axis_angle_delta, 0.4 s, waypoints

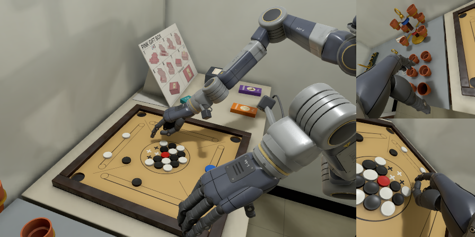R 558 -388 32, 15 -2 -99, 97 -17 15, 0, tips 33 78 95, 29 109 121, 5 41 64, -10 37 59, -22 37 54. L 540 100 227, 0 0 -100, -100 0 0, 96, tips 15 12 123, 21 -106 124, 4 -106 125, -13 -107 122, -28 -104 102. Base. Camera 670 379 614, -15 -83 -54, -99 15 5

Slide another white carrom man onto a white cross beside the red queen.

right position: 7.6 -3.2 0.0; rotation: -0.36 0.78 0.52 0.4; thumb: 0.1 0.1 0.0; index: 0.0 0.0 0.0; middle: 0.0 0.0 0.1; ring: 0.0 0.0 0.0; little: 0.0 0.0 0.0
left position: 0.1 0.0 -0.1; rotation: 0.38 0.89 -0.26 0.1
base: -0.1 0.0 0.0
